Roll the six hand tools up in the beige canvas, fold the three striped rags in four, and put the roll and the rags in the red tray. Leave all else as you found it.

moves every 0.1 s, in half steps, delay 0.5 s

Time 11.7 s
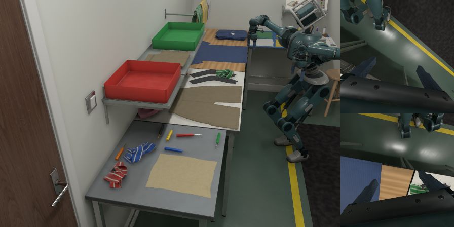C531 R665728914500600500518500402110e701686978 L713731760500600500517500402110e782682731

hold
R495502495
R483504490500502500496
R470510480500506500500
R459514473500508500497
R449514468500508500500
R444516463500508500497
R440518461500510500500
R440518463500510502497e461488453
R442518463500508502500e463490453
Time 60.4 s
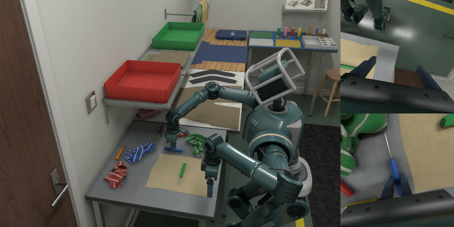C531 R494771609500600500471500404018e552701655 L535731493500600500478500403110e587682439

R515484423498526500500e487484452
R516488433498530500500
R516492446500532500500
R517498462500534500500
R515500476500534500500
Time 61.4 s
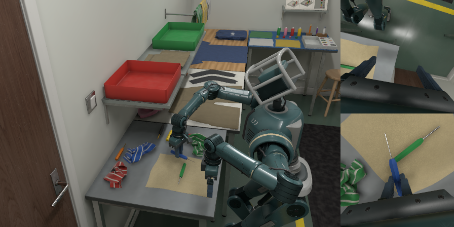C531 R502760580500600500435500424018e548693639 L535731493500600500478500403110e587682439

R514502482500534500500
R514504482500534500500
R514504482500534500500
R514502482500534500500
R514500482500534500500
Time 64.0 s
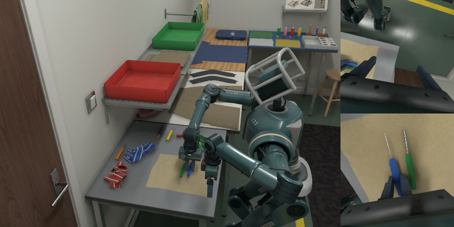C531 R515769562500600500403500524018e546692627 L535731493500600500478500403110e587682439

R500500500500500500510
R500500500500500500508
hold
hold
hold
hold
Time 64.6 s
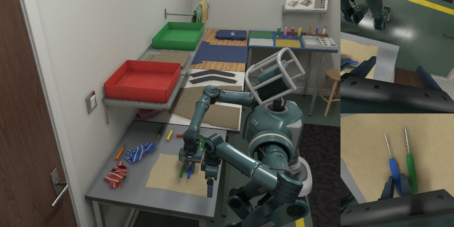C531 R515772562500600500403500524018e546694627 L535731493500600500478500403110e587682439

R500484500
R500468502500498500500
R499456510500494500500
R498454520500488500503
R498466534500478500500
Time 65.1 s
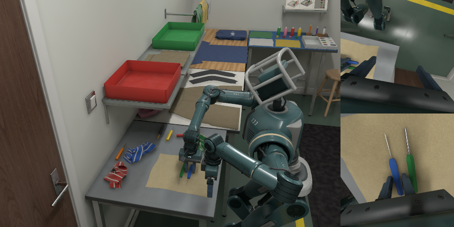C531 R515772562500600500403500524026e546694627 L535731493500600500478500403110e587682439

R499482546500470498500
R496488554500464498500
R498490556500462500500
R498490556500464500500
R498490556500464500503
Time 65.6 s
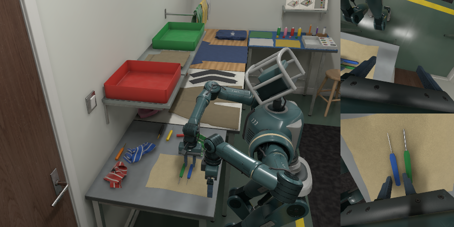C531 R515762565499600500401499517029e547689630 L535731493500600500478500403110e587682439

R498490556500464500500
R498490556500464500500
R498490554500464500500e517494540
R496492554500464500500
R498494554500464500500
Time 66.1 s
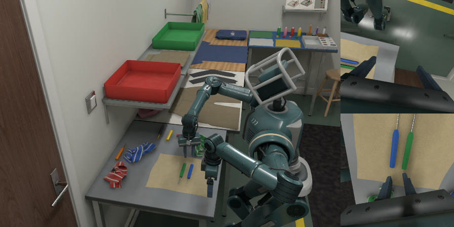C531 R515759580500600500401500483030e550688643 L535731493500600500478500403110e587682439

R498498552500464500500
R498500550500462500500
R500500548502462500500
R500502548502464500500
R500502548500464500500
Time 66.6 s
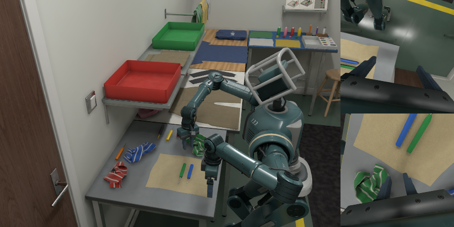C531 R514756596500600499413500450032e555687656 L535731493500600500478500403110e587682439

R500502548500464500500
R499502546500464500500
R498502548500464500500
R498502548500464500500
R501502546500464500500
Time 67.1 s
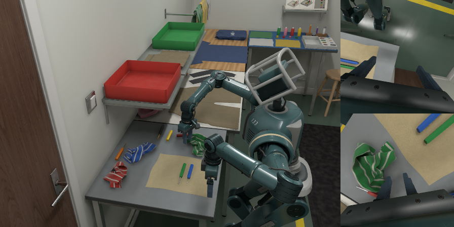C531 R514756610500600500436500423032e560689666 L535731493500600500478500403110e587682439

R500504548502464500500e522500523
R500508556502466500500e527502527
R499512564500468500500e529510530
R498518568500472500500e527514527
R499520564500478500500
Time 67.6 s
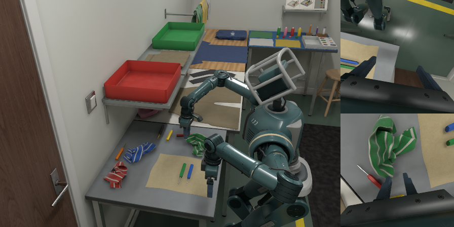C531 R514757623500600499466499406032e566691675 L535731493500600500478500403110e587682439

R498516552500484500500
R500512536500490500500
R500506518
hold
hold
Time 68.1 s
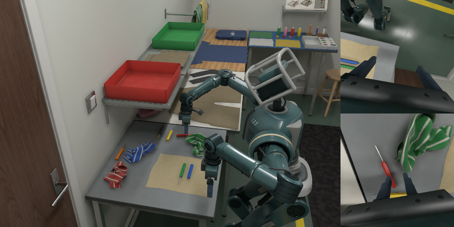C531 R514760640500600500495500400032e573693682 L535731493500600500478500403110e587682439

R498504500502498500500
R496510500
R496516502500496500500
R496520502500496500500
R496524500500496500500
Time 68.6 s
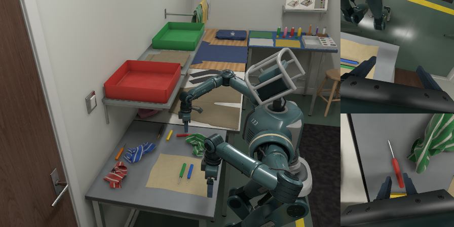C531 R514762646500600499501499400032e577695685 L535731493500600500478500403110e587682439

R496526500
R498524502
R498520500
R500516500
R500510500
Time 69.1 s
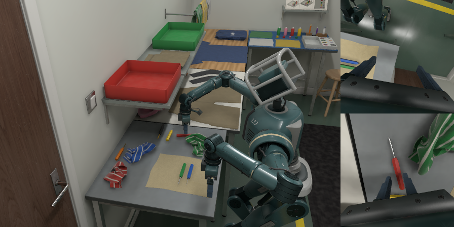C531 R513766646500600500504500400032e576697685 L535731493500600500478500403110e587682439

R500504500
R500502500
hold
hold
R500500500500500500496
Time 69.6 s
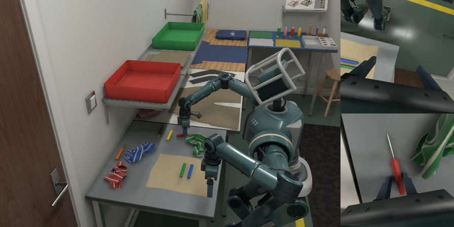C531 R512772646500600500505500400032e575700684 L535731493500600500478500403110e587682439

hold
R500498500500500500496
hold
R500500500500500500496
hold
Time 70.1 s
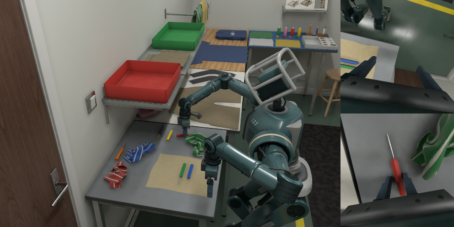C531 R512772647500600500505500400031e575700684 L535731493500600500478500403110e587682439

R500500500500500500496
hold
R500500500500500500496
hold
hold
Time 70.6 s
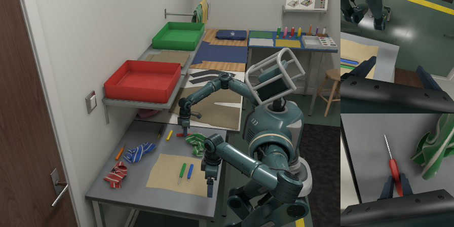C531 R512772647500600500505500400020e575700684 L535731493500600500478500403110e587682439

hold
R504484498
R510466497
R519448496
R521438488500502500500e513468506
R523438474500514500500e510464501
R521446460500528500500
R514460449500534500500
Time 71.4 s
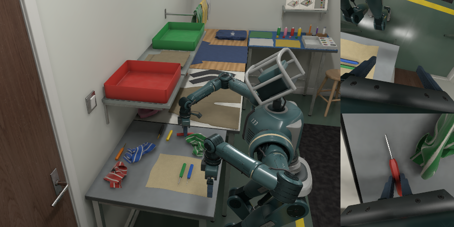C531 R513770646500600500505500400018e575699684 L535731493500600500478500403110e587682439

R506472444500536500500
R500486444500536500500
R495496441498536500500
R491502441498534500500
R491502443500534500500
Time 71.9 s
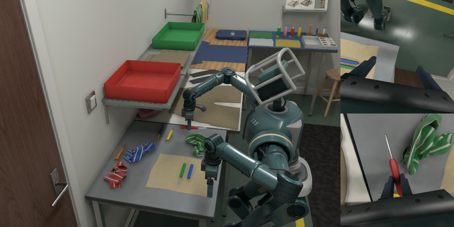C531 R518754639499600500491500400018e578692685 L535731493500600500478500403110e587682439

R492500445500536500500
R492500445498536500500e470488462
R493500443498536500500
R493500443500536500500
R491500443500534500500
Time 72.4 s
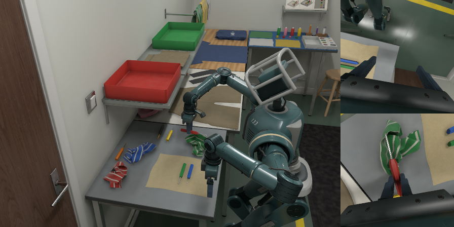C531 R517752623500600500458500409018e570689678 L535731493500600500478500403110e587682439

R493500443500534500500
R493500443500536500500
R493500443500536500500
R492502445500534502500
R494506447498534502500
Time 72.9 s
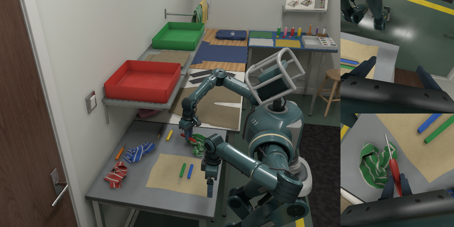C531 R515752608500600500430500428018e561686667 L535731493500600500478500403110e587682439

R496510449498536500500
R496512451500536500500
R498512449500534500500e485496452
R498512449500534500500
R496512449500536500500
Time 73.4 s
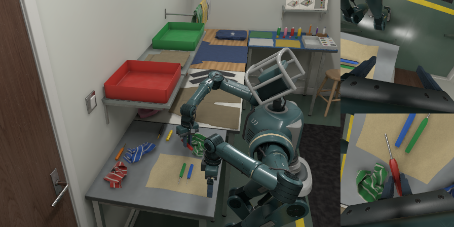C531 R513752592499600500411500455018e554685655 L535731493500600500478500403110e587682439

R498514451500536500500
R498512449500536502500
R496512451500534502500
R497518457498530500500
R498524466498524500500
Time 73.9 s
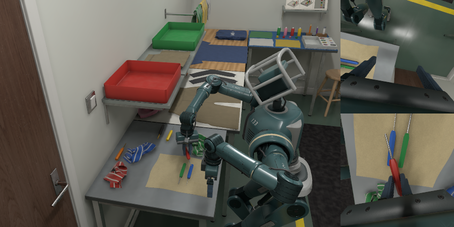C531 R512756578500600500401500488018e550685642 L535731493500600500478500403110e587682439

R498530480500514500500
R499530492
R500520498
hold
hold
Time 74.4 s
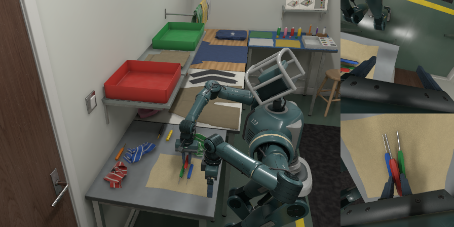C531 R511760565500600500402500520018e547688630 L535731493500600500478500403110e587682439

hold
R500504500
R500508500
R500510500
R500510502
R500510502
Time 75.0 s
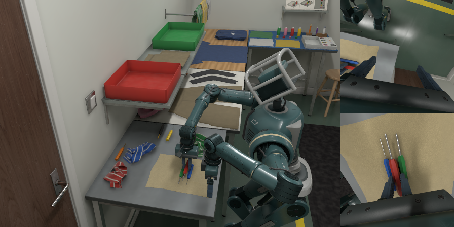C531 R511765563500600500403500523018e546691626 L535731493500600500478500403110e587682439

R500508500
hold
hold
R500502500500502500510
R500502500500502500508
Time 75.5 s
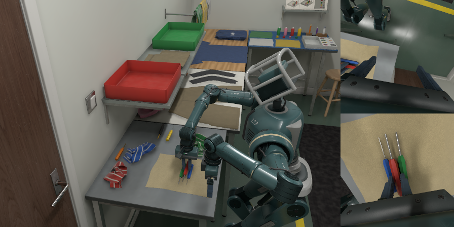C531 R511768563500600500403500523018e546692626 L535731493500600500478500403110e587682439

R500502500500500500500
hold
hold
hold
R496488502
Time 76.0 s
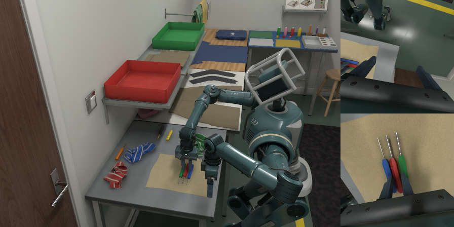C531 R511768563500600500403500524026e546692626 L535731493500600500478500403110e587682439

R491476507
R479476524
R469482543500500500504
R461492558
R458500566
R458504570
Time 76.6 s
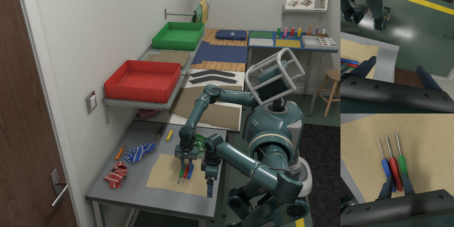C531 R510766564500600500403500524026e546692626 L535731493500600500478500403110e587682439

R458504568500498500504
R456502567
R456502567
R460504568
R464504570
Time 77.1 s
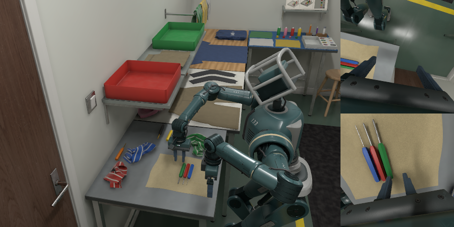C531 R501764578500600500403500524030e547692634 L535731493500600500478500403110e587682439

R474502571
R485502575
R495502578e515492544
R501502581
R505502579
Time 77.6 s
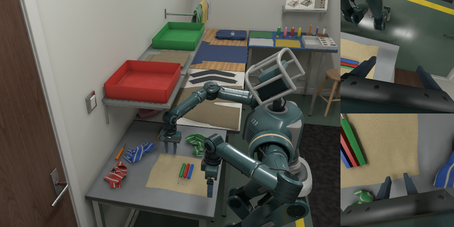C531 R490764597500600500403500523034e548695641 L535731493500600500478500403110e587682439

R505504581
R505502579
R505502577
R504502573
R503502565
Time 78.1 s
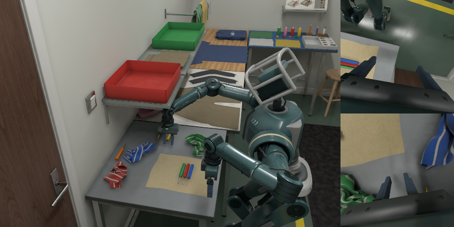C531 R487765618500600500403500523034e551695652 L535731493500600500478500403110e587682439

R502502549
R502500534
R502500518
hold
hold
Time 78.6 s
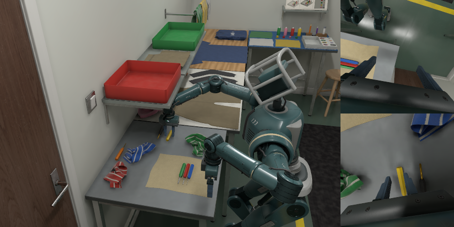C531 R489766639500600500403500523034e557696664 L535731493500600500478500403110e587682439

R500506504
R499514510500502500500
R501520512500504500500
R501524508
R500522504
R500518502
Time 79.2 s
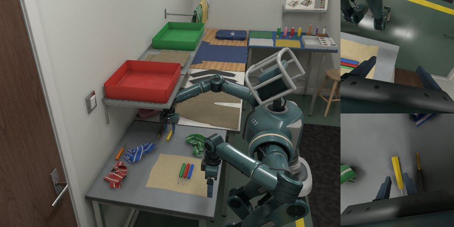C531 R489766645500600500403500523034e559696668 L535731493500600500478500403110e587682439

hold
R500502500
hold
hold
R500500500500500500496
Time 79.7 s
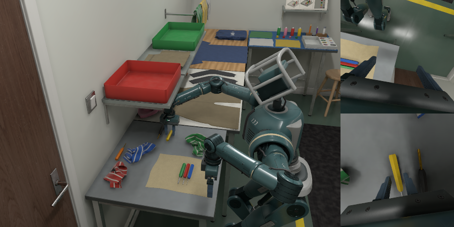C531 R489771648500600500403500525034e559699668 L535731493500600500478500403110e587682439

hold
R500500500500500500496
hold
R500500500500500500496
hold
R500500500500500500496
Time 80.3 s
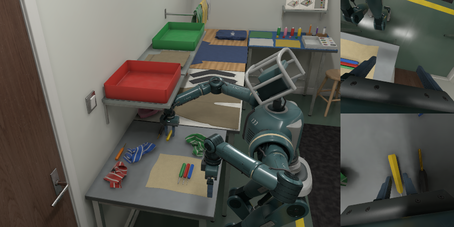C531 R489772648500600500403500525030e559700668 L535731493500600500478500403110e587682439

hold
R500500500500500500496
hold
hold
hold
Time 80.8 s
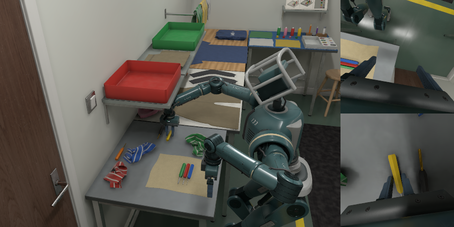C531 R489772648500600500403500525020e559700668 L535731493500600500478500403110e587682439

R500500500500500500496
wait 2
R504486496
R511472491
R513466473
R512470451
R506478432e487478476
R503490422
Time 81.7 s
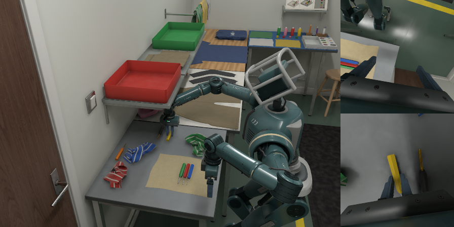C531 R490772648500600500403500525018e559700668 L535731493500600500478500403110e587682439

R500496415
R498498415
R500498413
R500496415
R500496415
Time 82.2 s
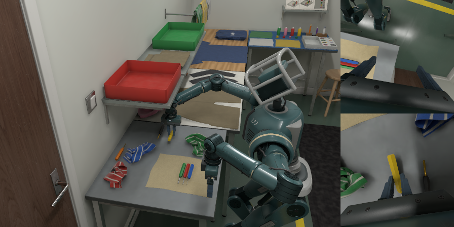C531 R492765636500600500403500525018e559694667 L535731493500600500478500403110e587682439

R502496414
R508494414
R513494419
R519492420
R525492420e491484453
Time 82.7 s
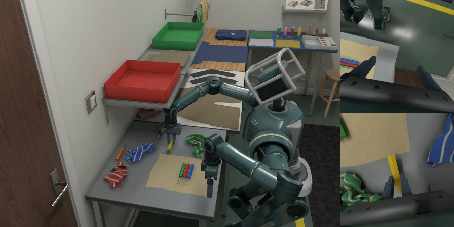C531 R492764612500600500403500525018e553693655 L535731493500600500478500403110e587682439

R527492421e493486453
R527492421
R527492421
R527494423
R528504429500498500500
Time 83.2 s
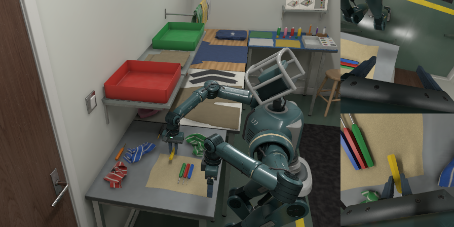C531 R495762589500600500403500525018e548693641 L535731493500600500478500403110e587682439

R527514439
R523520460
R517520476
R509512489
hold
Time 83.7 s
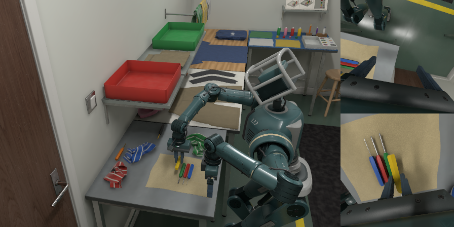C531 R502761567500600500403500524018e547691627 L535731493500600500478500403110e587682439

hold
hold
R500504500
R500508500
R500512500
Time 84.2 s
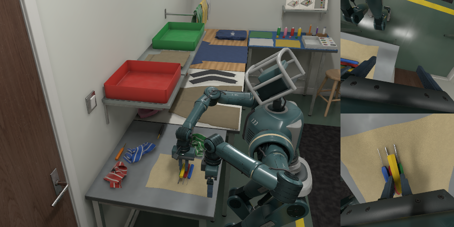C531 R507765559500600500403500524018e546693621 L535731493500600500478500403110e587682439

R500512500
R500510500
R500506500
hold
hold
hold
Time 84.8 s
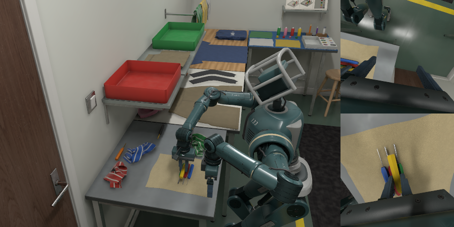C531 R507766559500600500403500524018e546694620 L535731493500600500478500403110e587682439

R500500500500500500510
hold
hold
hold
hold
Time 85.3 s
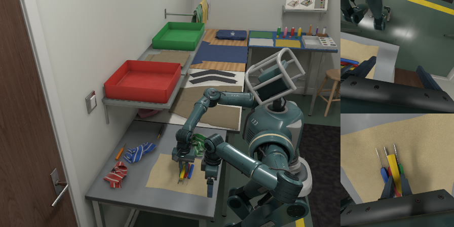C531 R507768559500600500403500524018e546694620 L535731493500600500478500403110e587682439

hold
R498486502
R496472504
R490464519
R484466536500500500503
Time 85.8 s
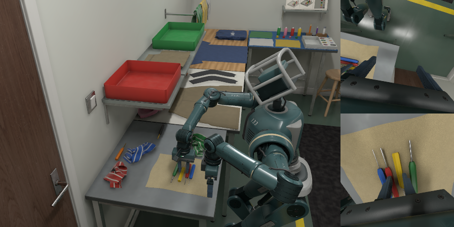C531 R507768559500600500403500524028e546694620 L535731493500600500478500403110e587682439

R477482556
R476498570
R475506576
R473508575
R473508575
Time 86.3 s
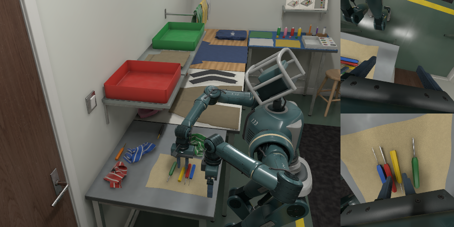C531 R505762562500600500403500524028e546692622 L535731493500600500478500403110e587682439

R475508576500500498503
R477508576
R481506578e511496542
R491504577e515496548
R501502577e520496555
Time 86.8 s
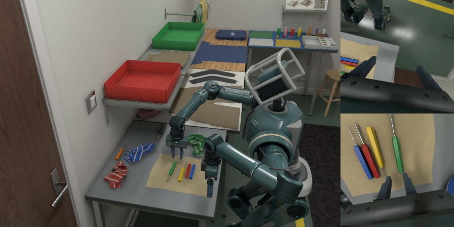C531 R499762581500600500403500524031e547691635 L535731493500600500478500403110e587682439

R507504579
R509502580
R511500578
R511500578
R511502580
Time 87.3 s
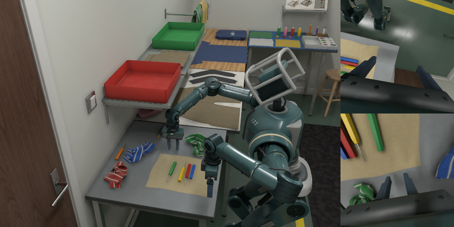C531 R494763603501600500403501524034e550692648 L535731493500600500478500403110e587682439

R511502580500498500500
R511502580
R509502578
R510502572
R509502563
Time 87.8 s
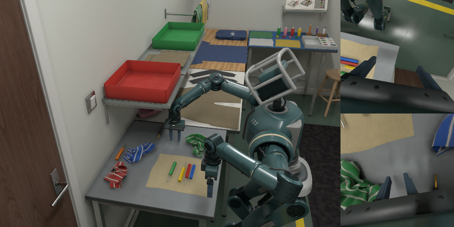C531 R497764625500600500403500524034e557692663 L535731493500600500478500403110e587682439

R506500549e518496518
R504500533
R502500516
hold
R500500500
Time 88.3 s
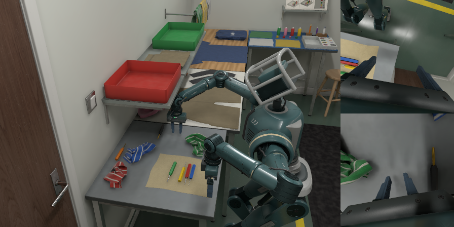C531 R500764646500600500403500523034e566693675 L535731493500600500478500403110e587682439

R500500500
L500500502500498500496
L495502509500494500500
L490506519500488500492
L482508530500480500500
L479510540500472500491
